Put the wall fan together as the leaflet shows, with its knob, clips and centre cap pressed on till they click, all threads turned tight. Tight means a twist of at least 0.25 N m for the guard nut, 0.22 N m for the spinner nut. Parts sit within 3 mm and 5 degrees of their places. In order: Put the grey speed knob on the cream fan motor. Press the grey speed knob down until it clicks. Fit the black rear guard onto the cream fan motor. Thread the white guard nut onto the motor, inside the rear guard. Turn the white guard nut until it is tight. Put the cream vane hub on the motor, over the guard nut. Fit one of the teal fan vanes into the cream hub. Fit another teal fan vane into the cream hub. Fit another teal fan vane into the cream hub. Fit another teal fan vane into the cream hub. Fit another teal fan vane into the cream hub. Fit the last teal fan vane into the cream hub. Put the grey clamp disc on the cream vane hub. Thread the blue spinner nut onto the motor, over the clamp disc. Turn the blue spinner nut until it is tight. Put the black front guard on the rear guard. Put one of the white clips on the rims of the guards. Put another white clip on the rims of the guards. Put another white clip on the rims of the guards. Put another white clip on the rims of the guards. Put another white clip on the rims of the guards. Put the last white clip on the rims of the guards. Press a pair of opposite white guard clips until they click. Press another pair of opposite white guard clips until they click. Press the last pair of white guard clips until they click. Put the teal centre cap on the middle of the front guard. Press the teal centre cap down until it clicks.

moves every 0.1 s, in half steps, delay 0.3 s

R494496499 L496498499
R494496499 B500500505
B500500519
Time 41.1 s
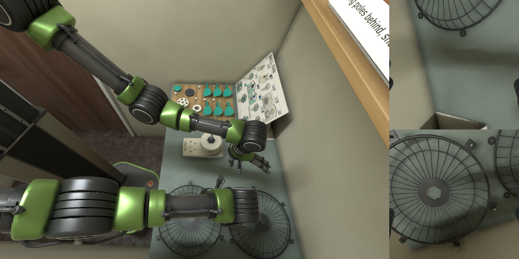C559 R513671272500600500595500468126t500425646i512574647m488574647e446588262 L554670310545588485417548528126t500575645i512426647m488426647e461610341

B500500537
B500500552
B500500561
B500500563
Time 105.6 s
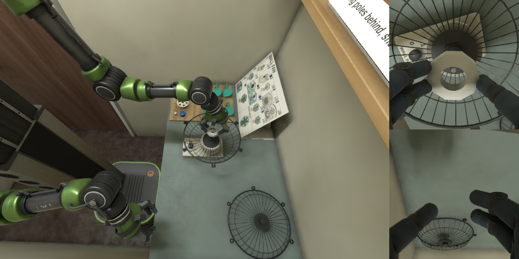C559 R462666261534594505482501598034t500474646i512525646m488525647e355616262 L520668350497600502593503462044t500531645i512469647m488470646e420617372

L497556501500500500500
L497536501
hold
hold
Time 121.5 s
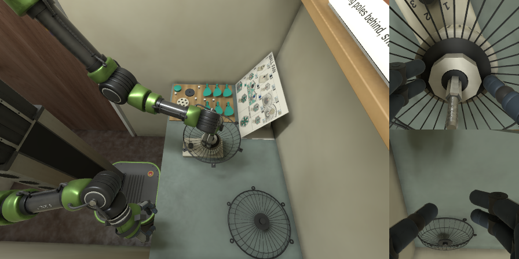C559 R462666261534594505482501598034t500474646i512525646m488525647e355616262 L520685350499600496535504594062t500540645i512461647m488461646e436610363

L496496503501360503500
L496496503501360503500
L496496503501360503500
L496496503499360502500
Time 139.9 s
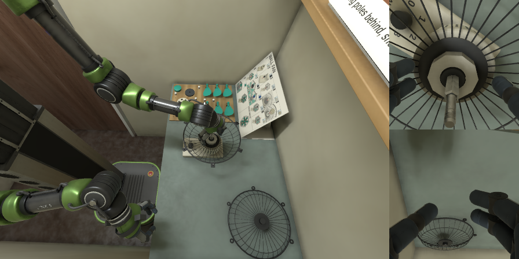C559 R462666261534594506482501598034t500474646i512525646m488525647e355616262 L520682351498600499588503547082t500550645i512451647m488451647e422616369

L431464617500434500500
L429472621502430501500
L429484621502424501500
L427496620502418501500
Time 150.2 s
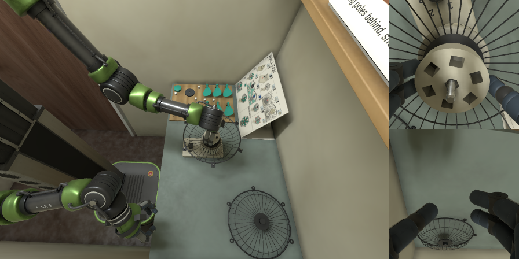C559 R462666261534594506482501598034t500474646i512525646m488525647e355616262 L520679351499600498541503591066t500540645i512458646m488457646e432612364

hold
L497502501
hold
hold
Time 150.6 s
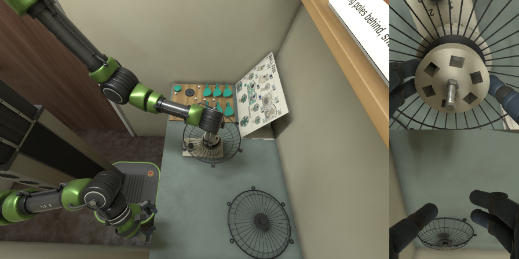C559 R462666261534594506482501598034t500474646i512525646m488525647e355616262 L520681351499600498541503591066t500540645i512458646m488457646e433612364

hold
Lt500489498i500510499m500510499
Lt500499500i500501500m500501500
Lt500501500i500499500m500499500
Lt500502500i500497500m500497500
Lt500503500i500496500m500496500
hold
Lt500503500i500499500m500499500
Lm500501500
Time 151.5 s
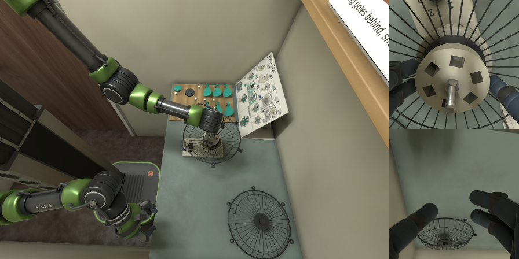C559 R462666261534594506482501598034t500474646i512525646m488525647e355616262 L520681351499600498541503591074t500545645i512454647m488453647e433612364

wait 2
L497490501t500501501
L497476501
L497464501
L498454499
L500458500
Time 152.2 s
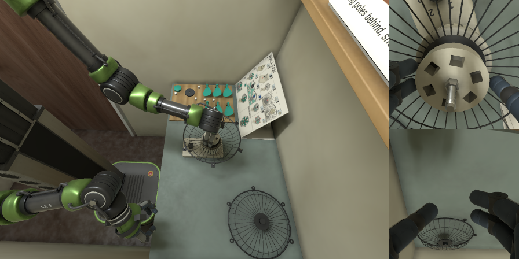C559 R462666261534594506482501598034t500474646i512525646m488525647e355616262 L520680351499600498541503591077t500547646i512454647m488454647e432612364

L500470500
hold
hold
hold
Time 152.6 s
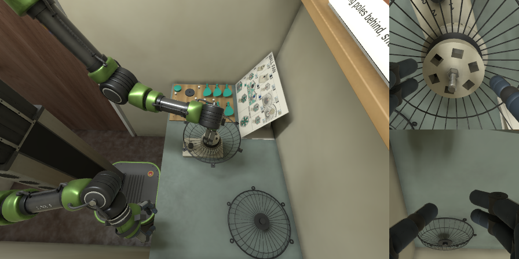C559 R462666261534594506482501598034t500474646i512525646m488525647e355616262 L520674351499600498541503591077t500547646i512454647m488454647e432612364

L497498501
L497498501500498500500t500497500i500503500m500503500
L504486502498482495500t500489500i500512500m500512500
L512472504495462488500t500489500i500512500m500512500
L524462515492440485500t500488500i500512500m500512500
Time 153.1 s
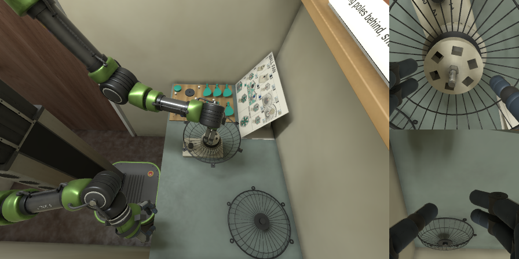C559 R462666261534594506482501598034t500474646i512525646m488525647e355616262 L520673351499600498541503591076t500547646i512454647m488454647e432612364

L530462529490422484500t500488500i500512500m500512500
L536470548490412488500t500488500i500512500m500512500
L539480560489406490500i500508500m500508500
L538490571489406494500t500494498i500504499m500504499
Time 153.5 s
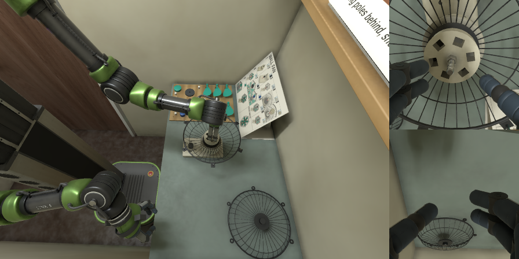C559 R462666261534594506482501598034t500474646i512525646m488525647e355616262 L523669352507600495515504599046t500532646i512469647m488469647e435611364

L537500580488404496500t500497500i500502500m500502500
L535506585489404499500t500495499i500503499m500503499
L531512588489404499500t500489497i500508498m500508498
L528514586488406498500t500499500i500501500m500501500
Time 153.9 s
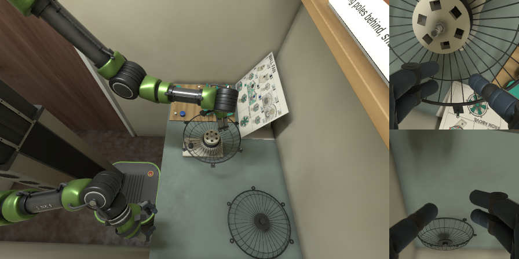C559 R462666261534594506482501598034t500474646i512525646m488525647e355616262 L530667362514599494464511593029t500523645i512477646m488477646e444606367

L524516584488406496500t500495498i500505499m500504499
L518516579488406494500t500505502i500499502m500499502
L513518574488406494500i500499501m500499501
L507518569487406491500
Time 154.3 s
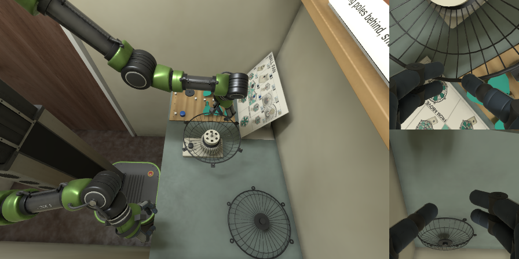C559 R462666261534594506482501598034t500474646i512525646m488525647e355615262 L535669376518598496422517561019t500517644i512481645m488481645e453599374

L503516564487406491500
L497516557486406493500
L495516554486406493500
L490516549485406494500
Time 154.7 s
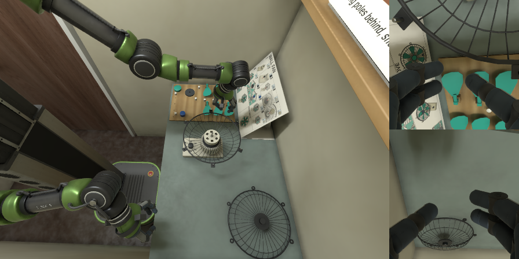C559 R462666261534594505482501598034t500474646i512525646m488525647e355615262 L538672388523597500404523513024t500521646i512480647m488480646e457596381

L485516546485406494500
L482514543486408497500
L477512540485408499500
L476512537485406503500
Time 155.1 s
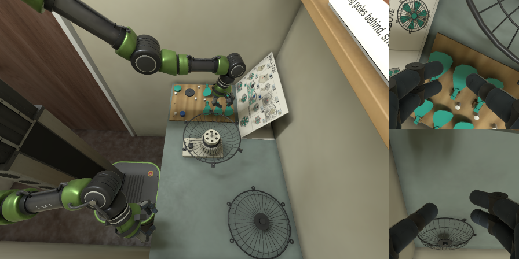C559 R462666261534594505482501598034t500474646i512525646m488525647e355615262 L537675396525597505411525461024t500521646i512480647m488480646e455597387

L473512535486406506500
L472514533487406507500
L470514532487406507500
L470514532489404508500
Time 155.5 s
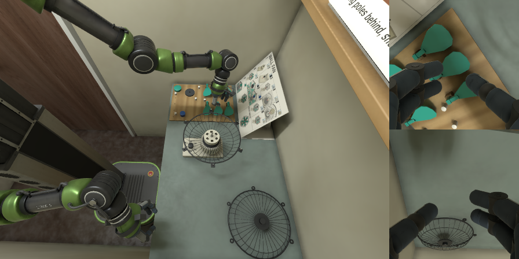C559 R462666261534594505482501598034t500474646i512525646m488525647e355615262 L534678402520597510443520421024t500521646i512480647m488480646e450601392

L470516532490404511500
L470518532492404512500
L472520533492404512500
L474522534494404511500
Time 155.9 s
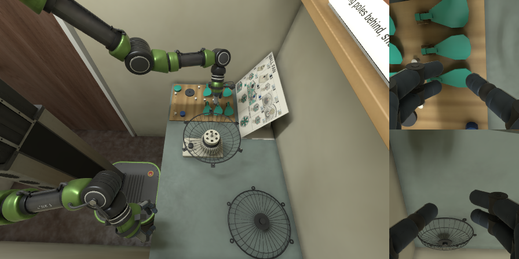C559 R462666261534594505482501598034t500474646i512525646m488525647e355615262 L529680408510599512490513401024t500521646i512480647m488480646e444604394

L474524534497404510500
L478526534499404506500
L478530534501404503500
L482534531502404501500
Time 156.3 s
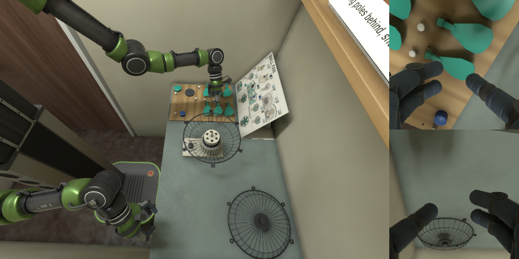C559 R462666261534594505482501598034t500474646i512525646m488525647e355616262 L525684413497599510541511410024t500521646i512480647m488480646e440607395

L483536529502404501500
L485538528502404501500
L484540526502406501500
L485536519503418499500
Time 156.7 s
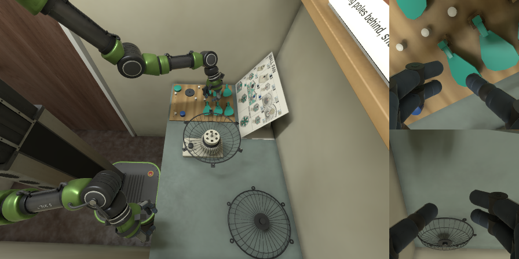C559 R462666261534594505482501598034t500474646i512525646m488525647e355616262 L522689419490599507582512443024t500521646i512480647m488480646e435610395

L488528514501434498500
L492516507501458498500
hold
hold
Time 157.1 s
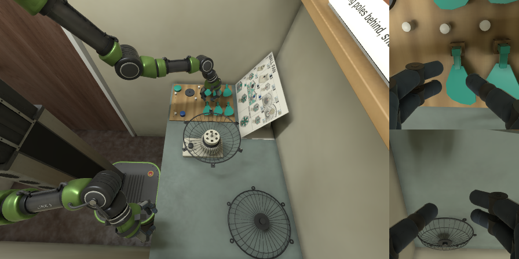C559 R462666261534594505482501598034t500474646i512525646m488525647e355616262 L520696422487599502598513487024t500521646i512480647m488480646e433611394

L498500499
hold
hold
L498524499
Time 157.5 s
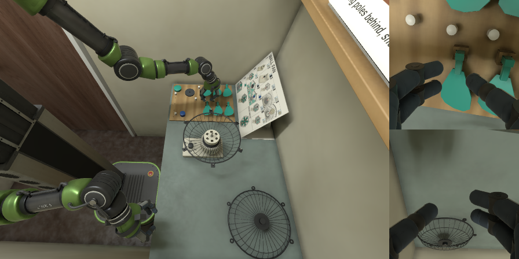C559 R462666261534594505482501598034t500474646i512525646m488525647e355616262 L519697423487599500599513496024t500521646i512480647m488480646e432612394

L496548498501500498500
L496560500
L497554501
L498534499
hold
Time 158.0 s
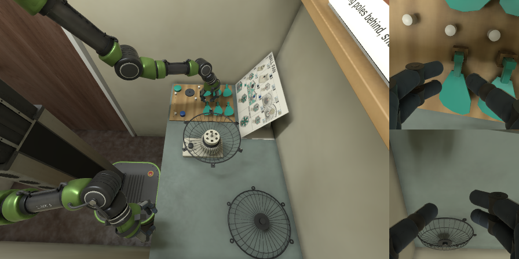C559 R462666261534594505482501598034t500474646i512525646m488525647e355616262 L519701423487599501599513496024t500521646i512480647m488480646e435610394

L498504499
hold
hold
hold
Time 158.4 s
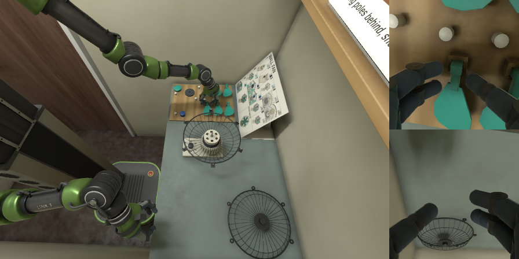C559 R462666261534594505482501598034t500474646i512525646m488525647e355616262 L519707423488599501599512496024t500521646i512480647m488480646e437609395

Lt500495500i500505500m500505500
hold
Lt500495500i500505500m500505500
Lt500495500i500505500m500505500
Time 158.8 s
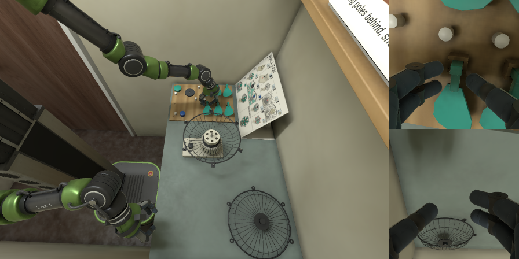C559 R462666261534594505482501598034t500474646i512525646m488525647e355616262 L519707423488599501599512496022t500520646i512481647m488481647e437608395

Lt500495500i500505500m500505500
Lt500495500i500505500m500505500
Lt500497500i500505500m500505500
Lt500497499i500502499m500502499
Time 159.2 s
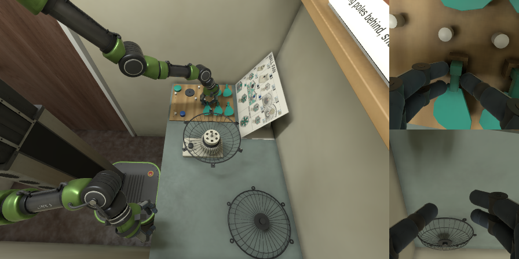C559 R462666261534594505482501598034t500474646i512525646m488525647e355616262 L519707423488599501599512496010t500514646i512487647m488487647e437608395

Lt500493496i500505497m500505497
Lt500489494i500507496m500508496
Lt500489495i500508497
hold
Lt500491497i500509497
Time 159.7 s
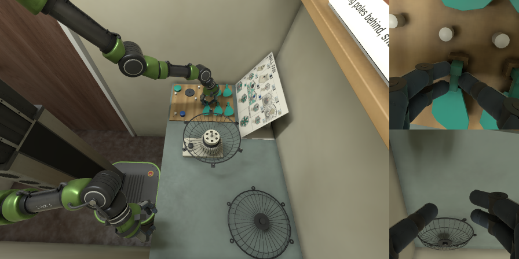C559 R462666261534594505482501598034t500474646i512525646m488525647e355616262 L519707423488599501599512496007t500512645i512488647m488488646e437608395

hold
hold
hold
L499484497500504500500
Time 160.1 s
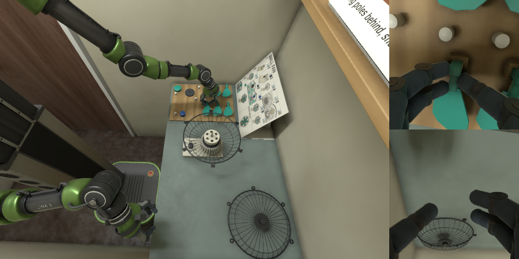C559 R462666261534594505482501598034t500474646i512525646m488525647e355616262 L519707423488599501599512496006t500511645i512488647m488488646e437608395

L502462496501510498500
L509444491501528498500
L517440484502552496500
L525446477503572495500
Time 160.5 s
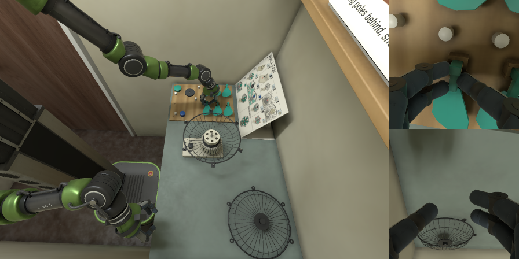C559 R462666261534594505482501598034t500474646i512525646m488525647e355616262 L519706423488599501599512495006t500511645i512488647m488488646e436609395

L531454471503586495500
L534456468503590495500
L534456466502592496500
L533456463504592497500
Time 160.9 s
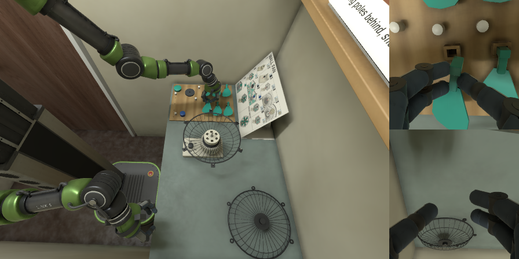C559 R462666261534594505482501598034t500474646i512525646m488525647e355616262 L522698420491599505594511468006t500511645i512488647m488488646e435610394

L530454459503592499500
L529452457502592501500
L527448453501592503500
L527448448503592504500
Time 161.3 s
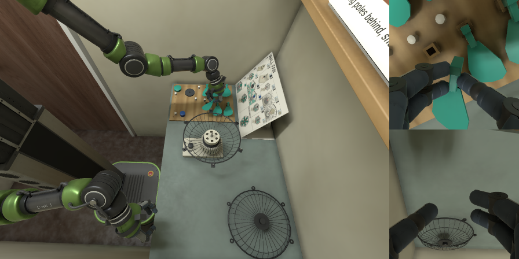C559 R462666261534594505482501598034t500474646i512525646m488525647e355616262 L528691415497599511567510426006t500511645i512488647m488488646e441607395

L524448445503592504500
L523450442504592502500
L520452440502592501500
L519454442503592499500
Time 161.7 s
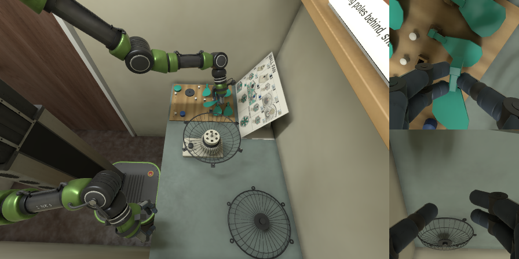C559 R462666261534594505482501598034t500474646i512525646m488525647e355616262 L533683408502599513522512403006t500511645i512488647m488488646e449601394

L516460443504590497500
L515464445506590497500
L517468446507590495500
L514470447507592495500
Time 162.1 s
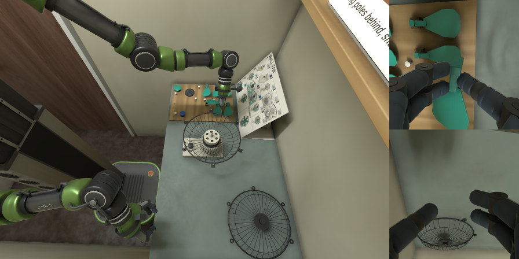C559 R462666261534594505482501598034t500474646i512525646m488525647e355615262 L536676399509599513471515405006t500511645i512488647m488488646e455597390

L514474447508592493500
L511476447508590493500
L509478448509590491500
L504480448511590492500
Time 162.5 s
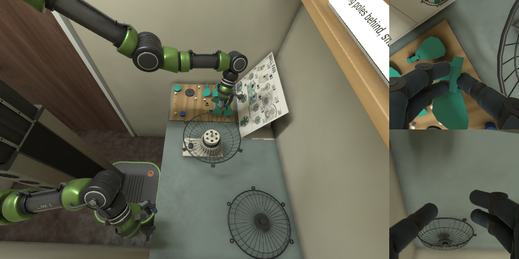C559 R462666261534594505482501598034t500474646i512525646m488525647e355615262 L540671390518598510430519431006t500511645i512488647m488488646e458594385

L502484447511590492500
L498486447512588495500
L496486446513588496500
L489488443514588498500
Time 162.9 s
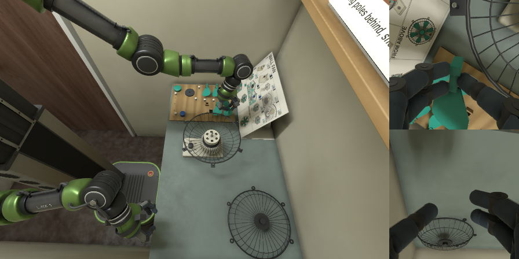C559 R462666261534594505482501598034t500474646i512525646m488525647e355615262 L542668382526597504407526475006t500511645i512488647m488488646e458595380

L483492442513588500500
L473496439513590505500
L463498436511590510500
L451502434510588516500
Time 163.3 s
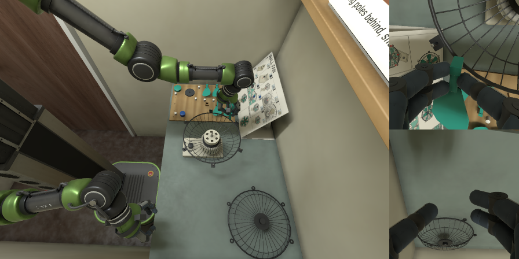C559 R462666261534594505482501598034t500474646i512525646m488525647e355615262 L541666373528596497407528524006t500511645i512488647m488488646e456597374

L441504431510586521500
L441512440509574522500
L453524456506552519500
L470524475503530513500
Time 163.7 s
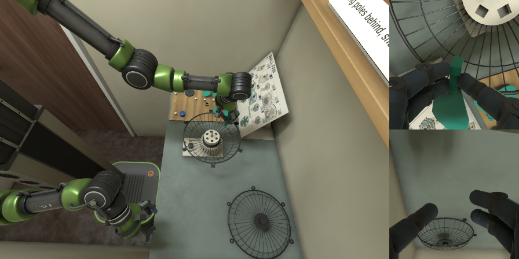C559 R462666261534594505482501598034t500474646i512525646m488525647e355615262 L536666362519598490428521567006t500511645i512488647m488488646e451600368

L483518489
L493508496
hold
hold
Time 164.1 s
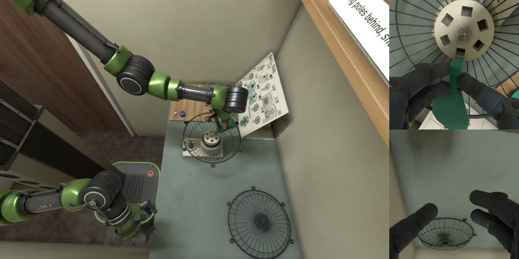C559 R462666261534594506482501598034t500474646i512525646m488525647e355615262 L528670355507599490449512585006t500511645i512488647m488488646e450601365

hold
L497498501501500498500
L497502501500498496500
L495508502500494491500t500491496i500509496m500508497
L495510502500494491500
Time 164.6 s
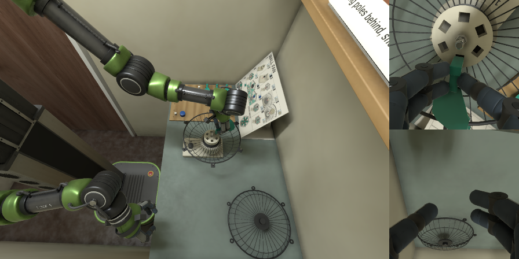C559 R462666261534594505482501598034t500474646i512525646m488525647e355615262 L528671355506599489450512586006t500511645i512488647m488488646e450601365

L495510502
L497506501500498496500
L499504502
L497504501
